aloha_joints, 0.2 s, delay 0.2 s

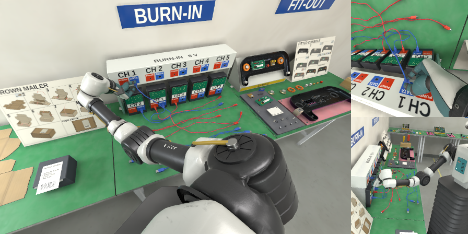R joints 49 -3 53 -49 -90 -108, 607 -377 236, 25 -96 -8, -5 7 -100, 1, tips 16 34 125, 17 56 127, 7 45 63, -10 43 56, -22 42 51. Torso joints 370. Base. Head -49 49. Camera 54 -61 688, 42 -50 -76, -75 -66 2
[0.861, -0.060, 0.933, -0.863, -1.564, -1.889, 0.01, 0.016, 0.034, 0.125, 0.017, 0.056, 0.127, 0.007, 0.045, 0.063, -0.010, 0.043, 0.056, -0.022, 0.042, 0.051, 0.370, 0.000, 0.000, 0.000, -0.851, 0.848]

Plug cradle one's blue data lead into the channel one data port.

[0.895, -0.050, 0.879, -0.843, -1.556, -1.895, 0.00, 0.018, 0.063, 0.113, 0.022, 0.025, 0.112, 0.007, 0.045, 0.062, -0.010, 0.043, 0.056, -0.022, 0.042, 0.050, 0.370, 0.000, 0.000, 0.000, -0.851, 0.849]
